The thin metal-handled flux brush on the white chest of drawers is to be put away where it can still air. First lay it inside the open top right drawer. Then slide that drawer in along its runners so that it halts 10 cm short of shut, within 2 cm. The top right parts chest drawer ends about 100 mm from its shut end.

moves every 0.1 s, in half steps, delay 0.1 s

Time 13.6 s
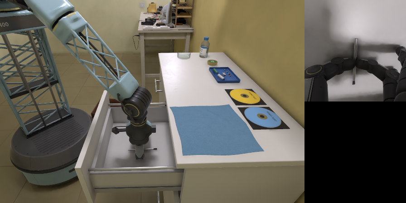C534 R486653380500599514498486599000t500488658i530600673m500510660r470600673e412499394

hold
hold
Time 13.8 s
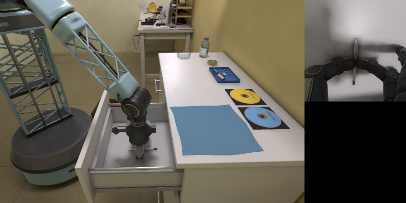C534 R486653380500599514498486599000t500488658i530600673m500510660r470600673e412499394

hold
hold
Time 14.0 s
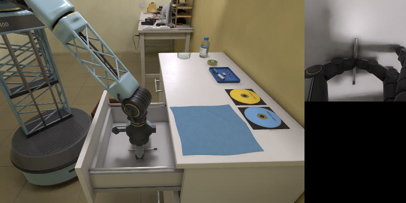C534 R486653380500599514498486599000t500488658i530600673m500510660r470600673e412499394

hold
Rt500502499
R498500500t500501500m500498499
R498498500t500499500m500501500
hold
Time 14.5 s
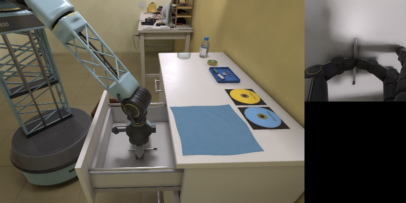C534 R486653380500599514498486599000t500488658i530600673m500510660r470600673e412499394

Rt500498500m500502500
Rt500497500i500506497m500503500r500506497
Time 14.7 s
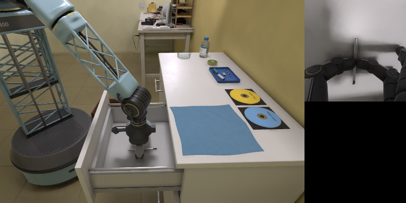C534 R486652380500599514498486599001t500487658i530600673m500511660r470600673e411499394

Rt500494500i500515491m500506500r500515491
Ri500518489r500518489
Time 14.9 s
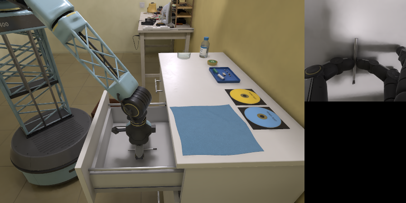C534 R486652380500599515498485599004t500486658i530603672m500512660r470603672e411499394

Ri500516489r500516489
Ri500511492r500511492
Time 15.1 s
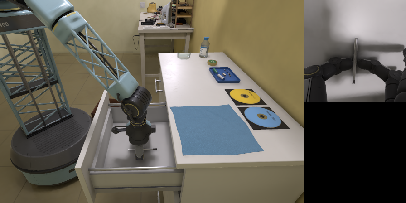C534 R486652380500599515498485599010t500482658i530615664m500516660r470615664e411499394

Rt500498500i500507495r500507495
hold
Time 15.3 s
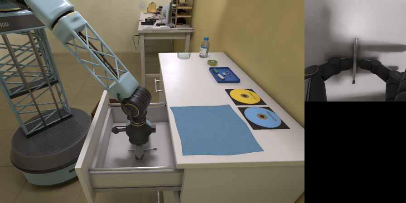C534 R486652380500599515498485599012t500481657i530622659m500517660r470622659e411499394

R500496500t500499500i500501499r500501499
R500488500i500502498
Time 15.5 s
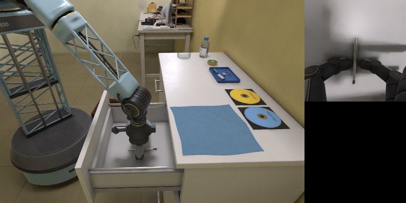C534 R486652380500599515498485599013t500481657i530623659m500517660r470623659e411499394

R500480500r500502498
hold
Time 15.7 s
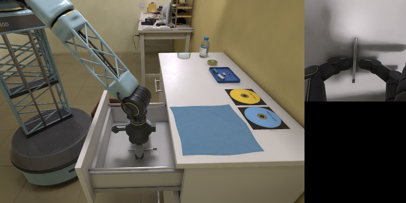C534 R486650380500599514498486599013t500481657i530623659m500517660r470623659e411497394

R500494500r500503497
hold
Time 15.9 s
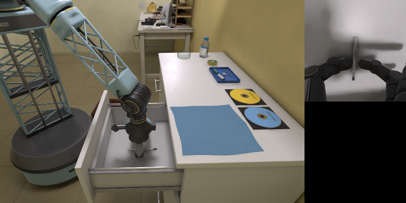C534 R486650380500599514498486599013t500480657i530623659m500517660r470622659e411496394

hold
R498484500
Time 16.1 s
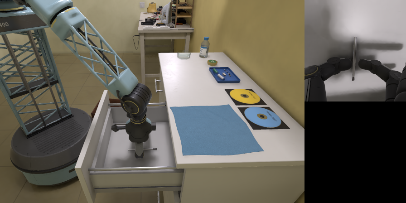C534 R486650380500599514498486599013t500480657i530623659m500517660r470622659e411496394

R496466501
R492436500
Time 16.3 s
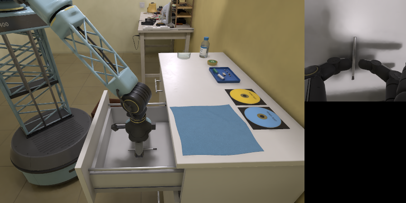C534 R486646380500599514498486599013t500480657i530623659m500517660r470622659e411493394

R490416500
R487398498
